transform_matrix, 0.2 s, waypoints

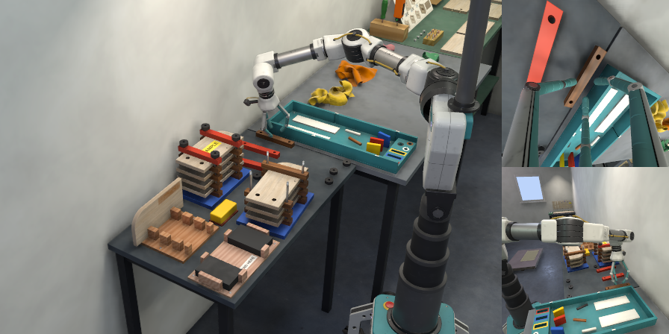R 616 -470 54, -11 -29 -95, -34 -89 31, 41, tips 0 -27 199, 24 13 199, -23 14 199. Base. Camera 239 1746 1437, 17 -80 -57, -98 -21 0
matrix: 0.935 -0.336 -0.112 0.616 -0.354 -0.890 -0.288 -0.470 -0.003 0.309 -0.951 0.054; gripper: 0.041; thumb: 0.000 -0.027 0.199; index: 0.024 0.013 0.199; middle: -0.023 0.014 0.199
base: 0.000 0.000 0.000

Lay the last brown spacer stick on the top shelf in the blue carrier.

matrix: 0.935 -0.336 -0.113 0.613 -0.354 -0.890 -0.288 -0.476 -0.004 0.309 -0.951 0.035; gripper: 0.042; middle: -0.024 0.014 0.199
